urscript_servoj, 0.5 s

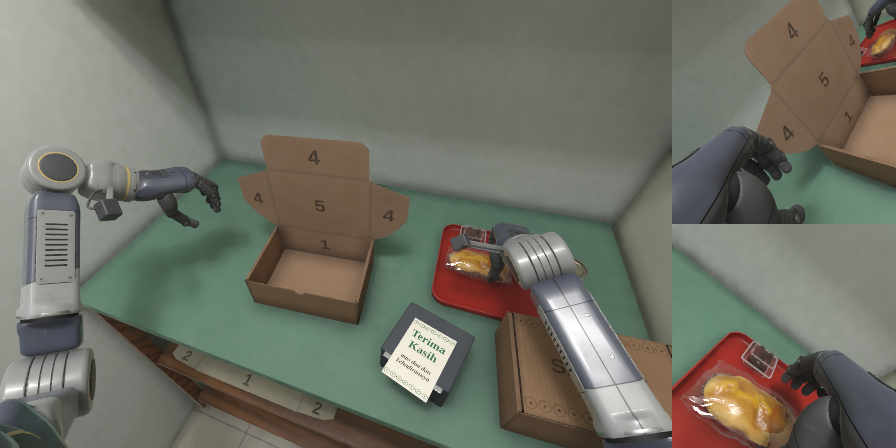R joints 21 53 -55 69 17 -60 33, 691 -133 874, 21 0 -98, 98 2 21, 77, tips 15 2 124, 21 94 125, 4 94 125, -13 93 121, -28 94 108. L joints 67 54 -30 83 71 -91 -40, 506 437 1001, 22 -11 -97, -86 44 -25, 36, tips 15 -21 124, 21 -72 126, 4 -72 126, -13 -73 121, -27 -75 109. Torso joints 546. Base. Camera 180 -17 1411, 65 31 -69, 38 -92 -6
servoj([0.3689, 0.9215, -0.9534, 1.2056, 0.2893, -1.0408, 0.5781]) # right
rq_move(50) # right
set_thumb([0.015, 0.002, 0.124]) # right
set_index([0.021, 0.094, 0.125]) # right
set_middle([0.004, 0.094, 0.125]) # right
set_ring([-0.013, 0.093, 0.121]) # right
set_little([-0.028, 0.094, 0.108]) # right
servoj([1.1711, 0.9403, -0.5299, 1.4440, 1.2376, -1.5957, -0.6983]) # left
rq_move(160) # left
set_thumb([0.015, -0.021, 0.124]) # left
set_index([0.021, -0.072, 0.126]) # left
set_middle([0.004, -0.072, 0.126]) # left
set_ring([-0.013, -0.073, 0.121]) # left
set_little([-0.027, -0.075, 0.109]) # left
set_torso([0.546])
set_base([0.000, 0.000, 0.0000])

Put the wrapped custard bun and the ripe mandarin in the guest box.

servoj([0.3729, 0.8896, -0.9740, 1.1741, 0.2658, -0.9834, 0.5919]) # right
rq_move(54) # right
set_thumb([0.015, 0.001, 0.124]) # right
set_index([0.021, 0.093, 0.125]) # right
set_middle([0.004, 0.093, 0.125]) # right
servoj([1.1715, 0.9388, -0.5304, 1.4441, 1.2370, -1.5948, -0.6996]) # left
rq_move(159) # left
set_thumb([0.015, -0.022, 0.124]) # left
set_index([0.021, -0.073, 0.126]) # left
set_ring([-0.013, -0.072, 0.121]) # left
set_little([-0.027, -0.074, 0.109]) # left
